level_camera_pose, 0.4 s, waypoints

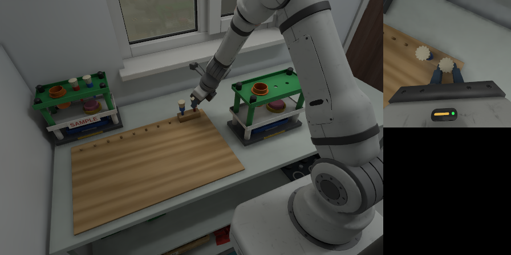R -10 593 769, -37 88 28, 60 0 80, 23. Base. Camera 674, -3 69 72, 100 5 0
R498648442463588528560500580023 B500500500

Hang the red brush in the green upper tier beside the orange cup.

R497640442463588528560500580015
